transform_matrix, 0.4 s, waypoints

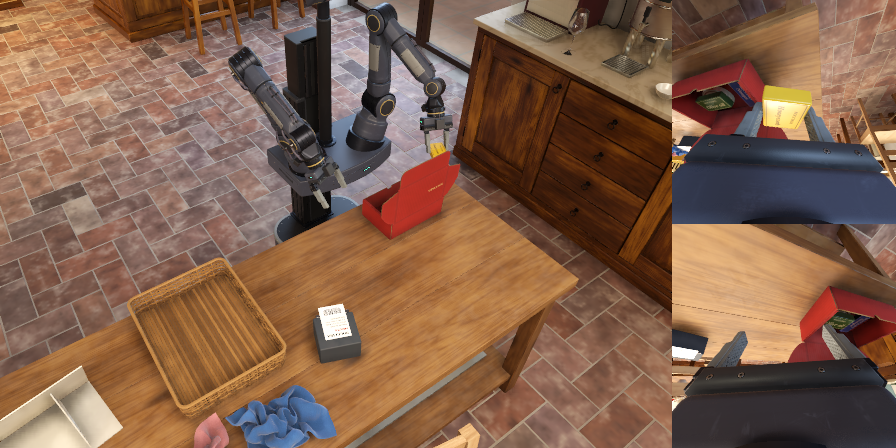R 385 -250 914, 49 21 -85, -40 92 0, 110. L 399 213 913, 42 -17 -89, 39 92 0, 59. Base. Camera 1478 -1024 2112, -58 41 -71, 58 81 0
right matrix: -0.775 -0.402 0.488 0.385 -0.341 0.916 0.213 -0.250 -0.532 -0.001 -0.847 0.914; gripper: 0.110
left matrix: -0.823 0.386 0.416 0.399 0.344 0.923 -0.174 0.213 -0.451 0.000 -0.892 0.913; gripper: 0.059
base: 0.000 0.000 0.000

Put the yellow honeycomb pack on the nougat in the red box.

right matrix: -0.775 -0.402 0.487 0.385 -0.341 0.916 0.213 -0.251 -0.532 -0.001 -0.847 0.914
left matrix: -0.888 0.013 0.460 0.459 0.013 1.000 -0.002 0.073 -0.460 0.004 -0.888 0.886; gripper: 0.056
base: 0.000 0.000 0.001
